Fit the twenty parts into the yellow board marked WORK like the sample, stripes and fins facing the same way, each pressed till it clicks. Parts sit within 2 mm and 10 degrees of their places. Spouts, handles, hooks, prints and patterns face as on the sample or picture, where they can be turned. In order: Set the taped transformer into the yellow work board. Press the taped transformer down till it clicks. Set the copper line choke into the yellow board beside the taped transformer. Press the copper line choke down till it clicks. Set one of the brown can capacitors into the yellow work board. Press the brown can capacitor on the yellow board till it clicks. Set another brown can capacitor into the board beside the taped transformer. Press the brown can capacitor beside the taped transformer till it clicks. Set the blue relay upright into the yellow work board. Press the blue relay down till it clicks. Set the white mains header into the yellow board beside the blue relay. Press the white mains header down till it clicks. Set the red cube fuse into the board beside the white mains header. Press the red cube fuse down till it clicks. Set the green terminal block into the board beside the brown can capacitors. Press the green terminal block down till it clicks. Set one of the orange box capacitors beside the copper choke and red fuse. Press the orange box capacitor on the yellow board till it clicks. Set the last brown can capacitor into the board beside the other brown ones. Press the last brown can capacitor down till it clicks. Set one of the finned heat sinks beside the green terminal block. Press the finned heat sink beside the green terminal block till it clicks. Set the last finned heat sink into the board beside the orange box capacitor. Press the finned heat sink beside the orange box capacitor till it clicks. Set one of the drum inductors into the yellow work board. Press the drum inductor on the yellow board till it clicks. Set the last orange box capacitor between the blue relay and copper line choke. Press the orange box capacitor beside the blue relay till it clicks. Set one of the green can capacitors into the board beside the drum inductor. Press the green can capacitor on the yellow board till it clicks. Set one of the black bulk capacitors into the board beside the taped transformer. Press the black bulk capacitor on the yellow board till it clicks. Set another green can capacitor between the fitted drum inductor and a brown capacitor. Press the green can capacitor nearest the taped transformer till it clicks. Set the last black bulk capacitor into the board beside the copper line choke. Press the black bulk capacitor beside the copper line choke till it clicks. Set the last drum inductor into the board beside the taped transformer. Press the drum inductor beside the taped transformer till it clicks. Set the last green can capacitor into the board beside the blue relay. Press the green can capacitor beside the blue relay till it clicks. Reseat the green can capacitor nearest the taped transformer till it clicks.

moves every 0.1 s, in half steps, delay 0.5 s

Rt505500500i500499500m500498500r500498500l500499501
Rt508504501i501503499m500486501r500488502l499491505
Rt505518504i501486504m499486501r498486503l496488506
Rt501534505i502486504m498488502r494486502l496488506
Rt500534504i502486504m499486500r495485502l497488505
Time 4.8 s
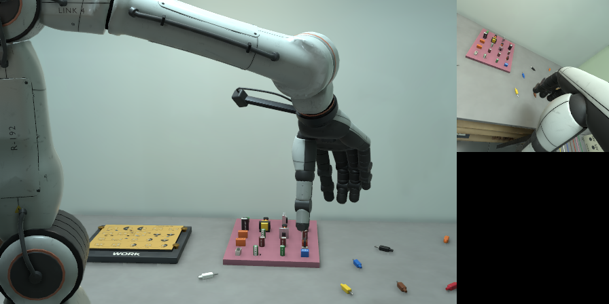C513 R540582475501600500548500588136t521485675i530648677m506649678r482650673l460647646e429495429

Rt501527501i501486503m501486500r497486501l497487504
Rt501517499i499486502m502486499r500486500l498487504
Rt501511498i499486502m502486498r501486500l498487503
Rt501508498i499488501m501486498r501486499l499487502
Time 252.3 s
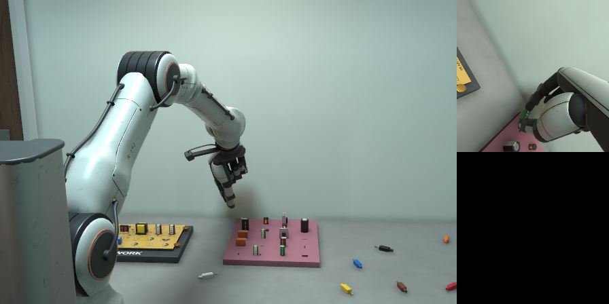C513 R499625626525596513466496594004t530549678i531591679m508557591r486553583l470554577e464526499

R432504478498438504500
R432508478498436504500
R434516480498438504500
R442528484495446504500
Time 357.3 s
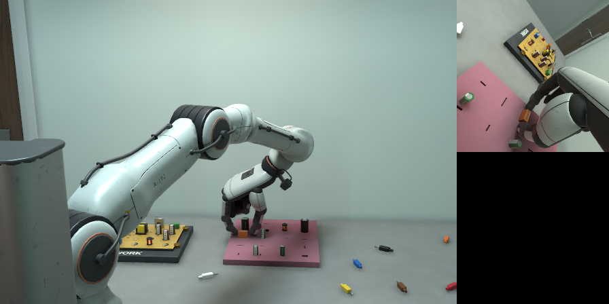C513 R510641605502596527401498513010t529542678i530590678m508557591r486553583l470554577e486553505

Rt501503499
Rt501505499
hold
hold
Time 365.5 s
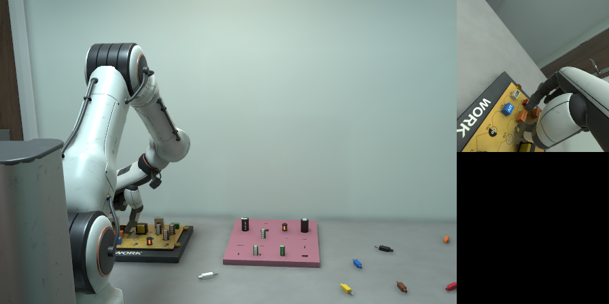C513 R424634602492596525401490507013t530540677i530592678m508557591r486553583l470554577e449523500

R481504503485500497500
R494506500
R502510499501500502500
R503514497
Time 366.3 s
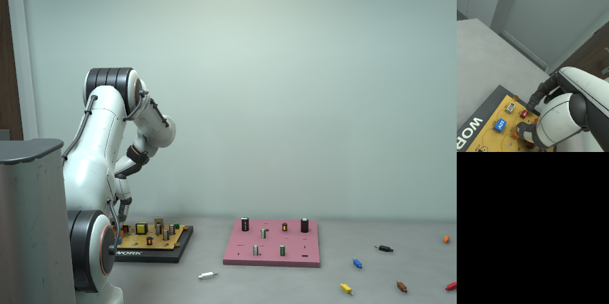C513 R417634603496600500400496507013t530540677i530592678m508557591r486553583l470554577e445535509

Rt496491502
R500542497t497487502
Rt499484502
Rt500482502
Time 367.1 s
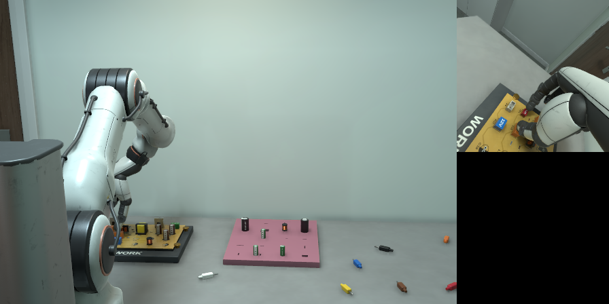C513 R417634603498600500400498507011t532542677i530592678m508557591r486553583l470554577e445535510

R544472487504506505500t500488503
R567462480505512503500t499503500
R586468472507518502500t498513499
R599480469506520500500t499513498
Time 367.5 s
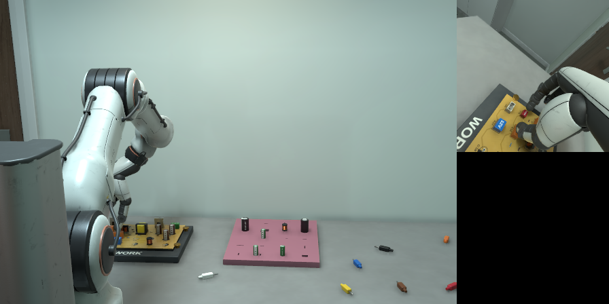C513 R416634603498600500400498507016t531537677i530592678m508557591r486553583l470554577e445535509

R602488469506520498500t499509498
R605494469506520498500
R604496468506520498500
R602498469506520498500
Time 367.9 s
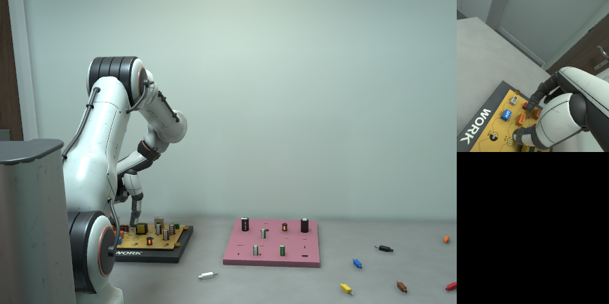C513 R430628599497600504401496516022t530531679i530592678m508557591r486553583l470554577e450526502

R605498469506522495500
R602498469505520496500
R602496469505520496500
R602498469505520493500
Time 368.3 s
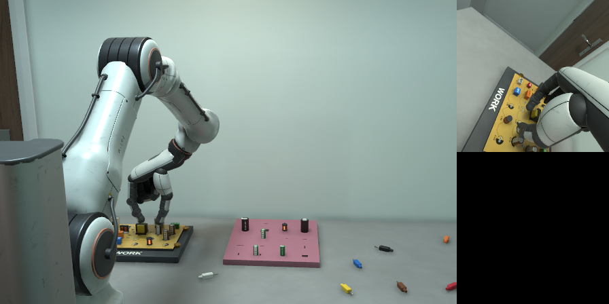C513 R453627593498600509405496530013t530540677i530592678m508557591r486553583l470554577e458519494

R603498471505520493500
R601498471505520493500
R602498469505522493500
R602498469505522493500
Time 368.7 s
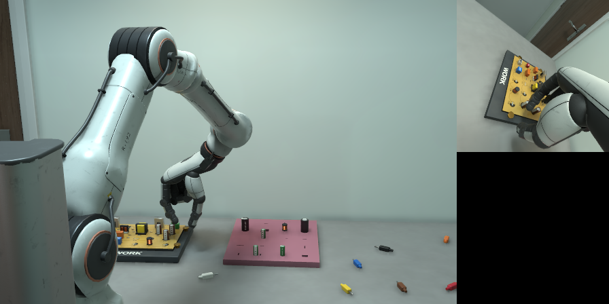C513 R476626587502599514411495545013t529540677i530592678m508557591r486553583l470554577e465515487

R601500471505520493500
R597502473503520495500
R595506473503520495500
R582510476505516493500
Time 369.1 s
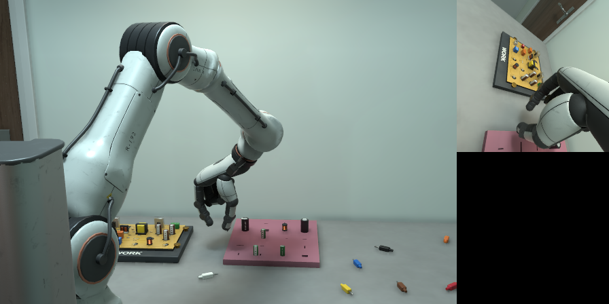C513 R499626581508598517419496559013t529540677i530592678m508557591r486553583l470554577e472514481

R570512478503514495500
R554516483502512496500
R539520488502508496500
R522522492502506496500
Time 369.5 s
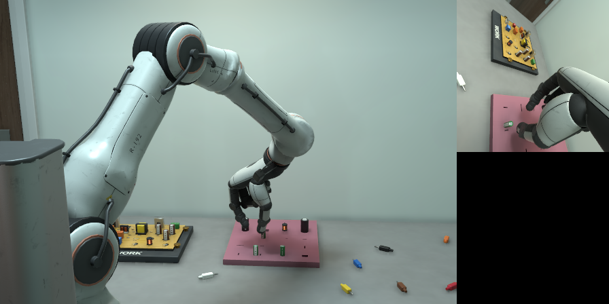C513 R521627575513597518429497570013t529540677i530592678m508557591r486553583l470554577e478515477

R509516495
R500508497
hold
hold
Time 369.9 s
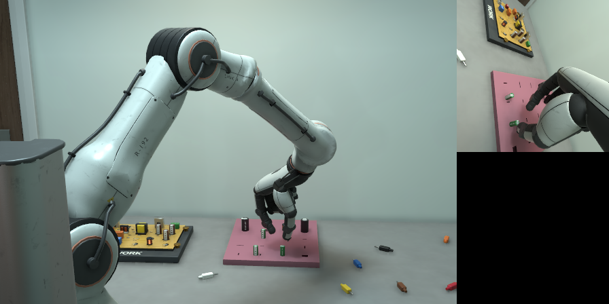C513 R534631572517597519435497576013t529540677i530592678m508557591r486553583l470554577e483517476

R499498498
hold
hold
hold
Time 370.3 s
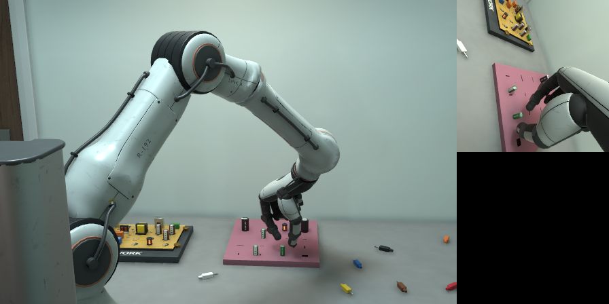C513 R536633571519596519436497577013t529540677i530592678m508557591r486553583l470554577e484518477

R496498498
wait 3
Rt500508500i500493500
hold
Rt500506500
hold
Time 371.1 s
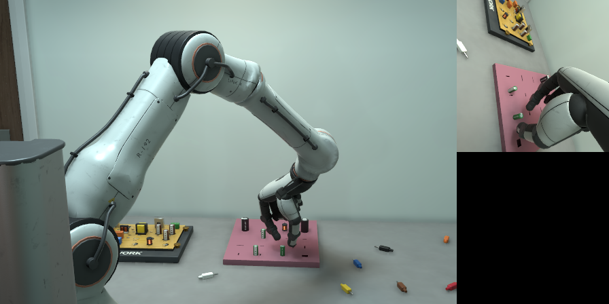C513 R535633571519596519436497577013t529540677i530592678m508557591r486553583l470554577e484518477

hold
Ri500499500
hold
hold
hold
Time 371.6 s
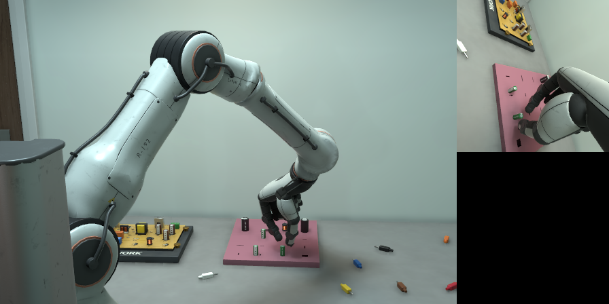C513 R535633571519596519436497577002t530547677i529584678m508557591r486553583l470554577e484518477

R497502503
R492510506
R493522504
R496528501
R499524498
R499514498
hold
R497500497
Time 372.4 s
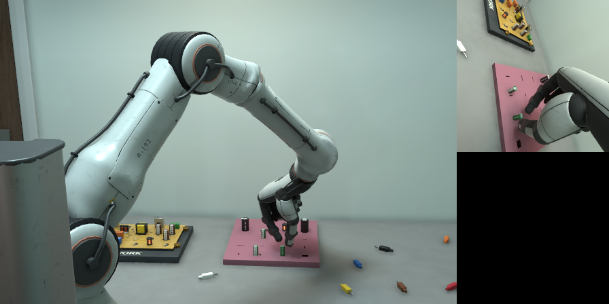C513 R535635573519596519436497577002t530547677i529584678m508557591r486553583l470554577e484519478

hold
R499498498
Rt500504500i501497500
Ri501494498
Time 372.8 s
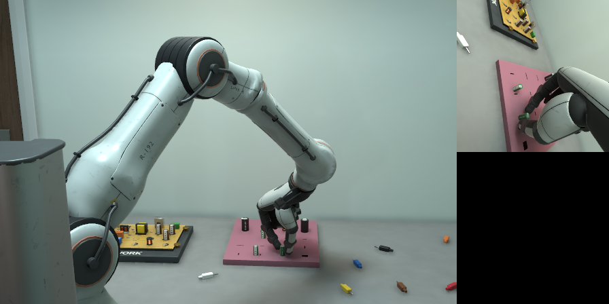C513 R535640573519596519436497577002t530547677i529584678m508557591r486553583l470554577e485521479

hold
Ri500495498
Rt501503499i499495498
Rt501505499i499495498
Rt502507499i499495498
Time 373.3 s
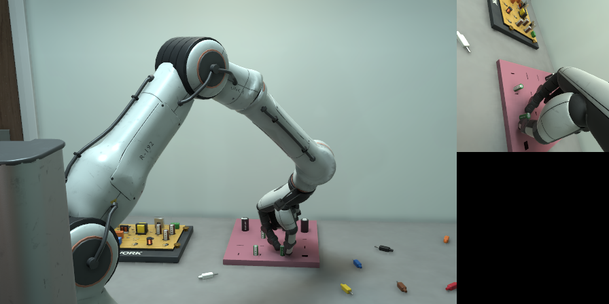C513 R535640573519596519436497577000t530550677i530582678m508557591r486553583l470554577e485521479

Rt502508498i499495498
hold
Rt501506498
hold
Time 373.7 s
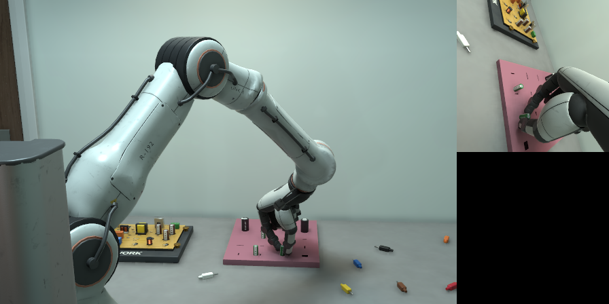C513 R535640573519596519436497577000t530549678i530579677m508557591r486553583l470554577e485521479

hold
R499490498t498501500i500495498
R499484498t499501499
R499476498t500502499
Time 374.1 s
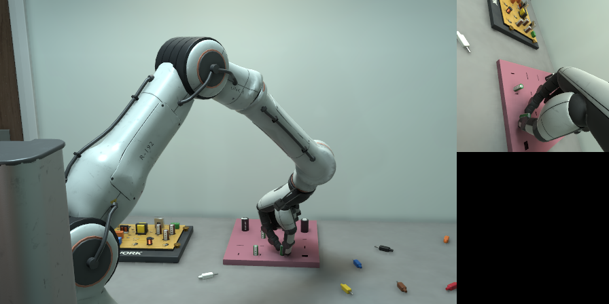C513 R535640573519596519436497577000t531550677i529580677m508557591r486553583l470554577e485521479

R499472498t501505498i500495498
R499478498t502508498
R499492498
hold
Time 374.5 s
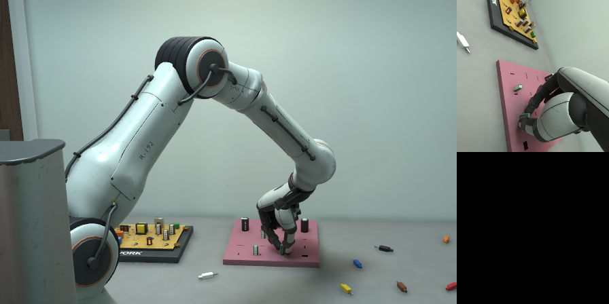C513 R535639573519596519436497577000t530549678i530579676m508557591r486553583l470554577e485520478

hold
hold
hold
hold
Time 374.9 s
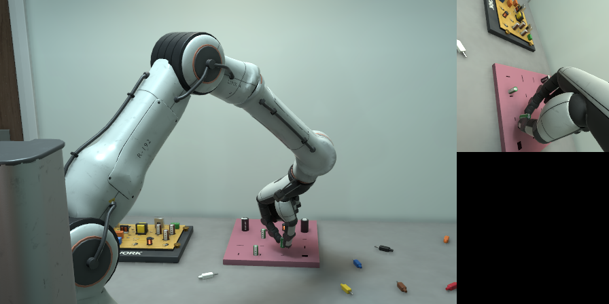C513 R535635573519596519436497577000t531549677i530579676m508557591r486553583l470554577e484519478

hold
hold
R493486498500506500500
R483474501498514501500
R467468507495532504500
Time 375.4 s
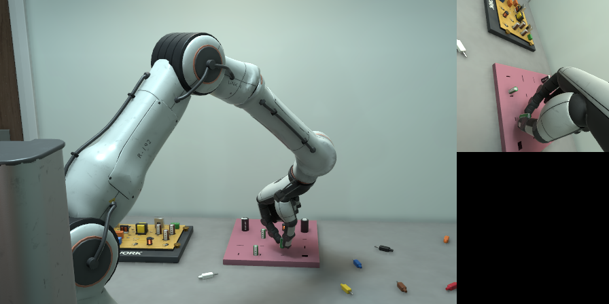C513 R535635573519596519436497577000t532550677i530579676m508557591r486553583l470554577e484519478

R451470510492548506500
R444476511492556509500
R444480511495558509500
R451486507496550508500
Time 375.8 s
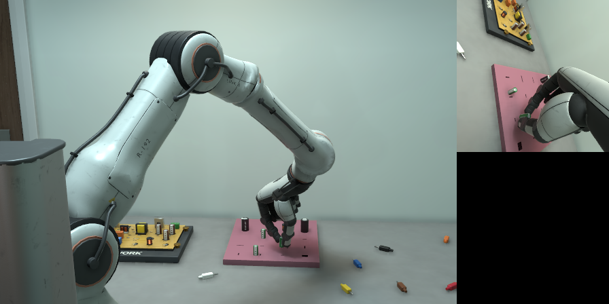C513 R533633573519597518440497580000t532550677i530579676m508557591r486553583l470554577e482517476

R458488506498544507500
R463492505497540505500
R465494505497534503500
R470494504500530500500
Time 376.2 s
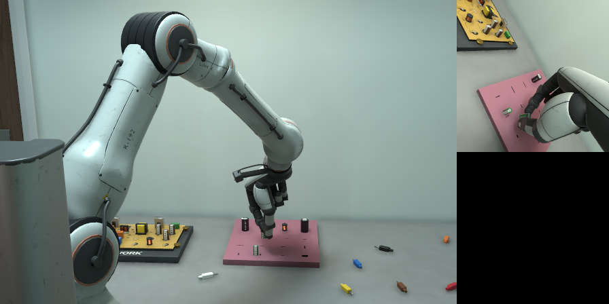C513 R522628575516599505476499597000t532550677i530579676m508557591r486553583l470554577e470509473

R474496503500526500500
R476496502500522500500
R478496502499520498500
R480496501499520498500
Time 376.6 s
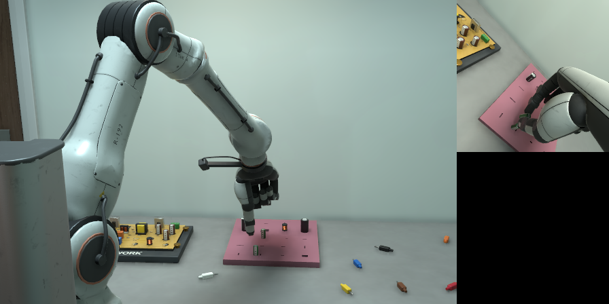C513 R514627576512599499507501600000t532550677i530579676m508557591r486553583l470554577e462505471

R481496503500520500500
R481496503500520500500
R478496502498522501500
R478496502498524501500
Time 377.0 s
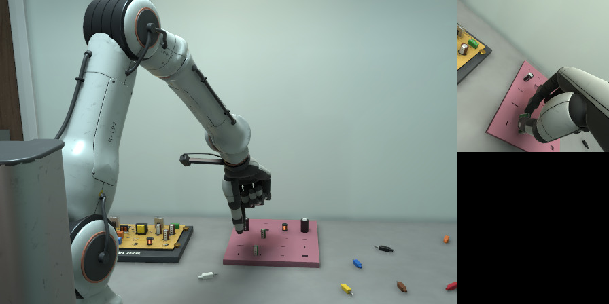C513 R508626577512599496525500597000t532550677i530579676m508557591r486553583l470554577e458504470

R474496503499528498500
R467496504499534498500
R463496505500538500500
R460496508498544501500
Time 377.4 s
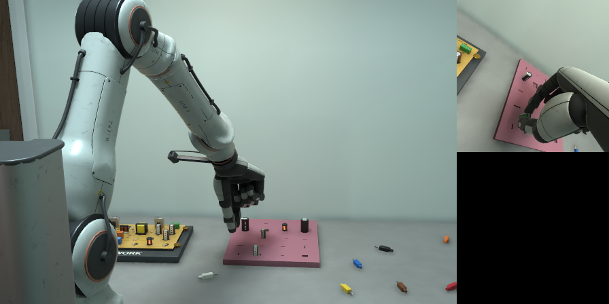C513 R504626577510599494539501592000t532550677i530579676m508557591r486553583l470554577e455503470

R451496507497554500500
R444496508497560500500
R442496509498560501500
R442496509497560503500
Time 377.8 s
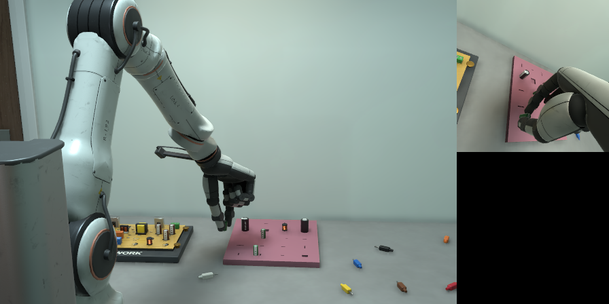C513 R497625579508599492560501580000t532550677i530579676m508557591r486553583l470554577e451503472

R443498506497560503500
R441502508494560502500
R442502509490560503500
R442504509487560503500
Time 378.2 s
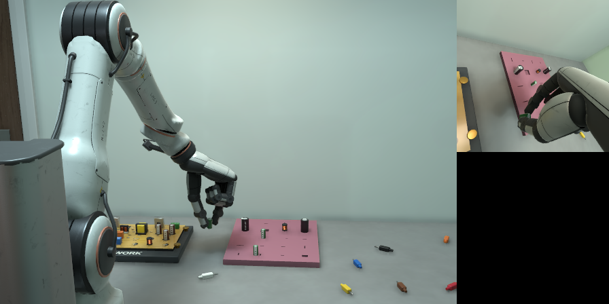C513 R486624581503599490588502547000t532550677i530579676m508557591r486553583l470554577e445506479

R443508506487558506500
R443514506486558509500
R445520507486558509500
R455528506491546508500
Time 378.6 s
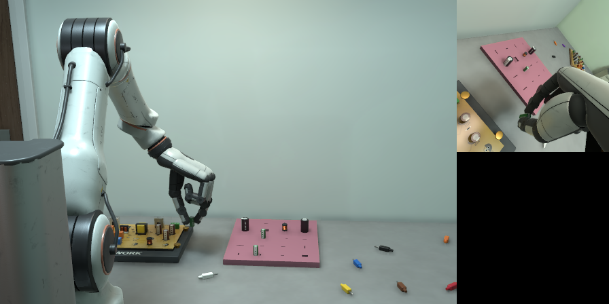C513 R473624583497599487600504503000t532550677i530579676m508557591r486553583l470554577e440515492

R473538502494526508500
R487538497497512505500
R497530497498504504500
R502516499
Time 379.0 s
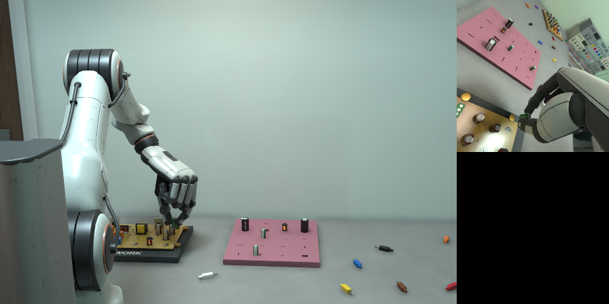C513 R460627585487598483591505459000t532550677i530579676m508557591r486553583l470554577e438530506

hold
hold
hold
R500502497
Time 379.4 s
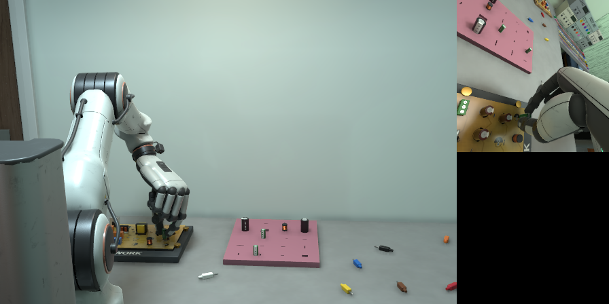C513 R456634585482597482585506447000t532550677i530579676m508557591r486553583l470554577e438538511

R500504497
R500504497
hold
R502502499
R502504499
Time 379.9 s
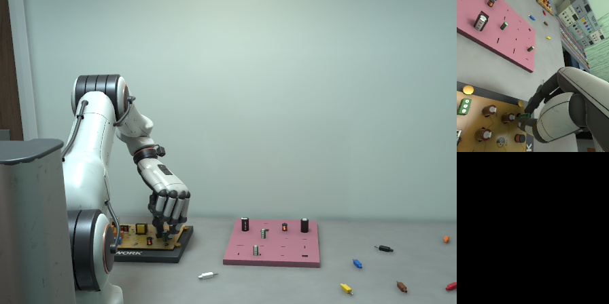C513 R456635585481597482585506447000t532550677i530579676m508557591r486553583l470554577e438538512

hold
hold
R500502497
hold
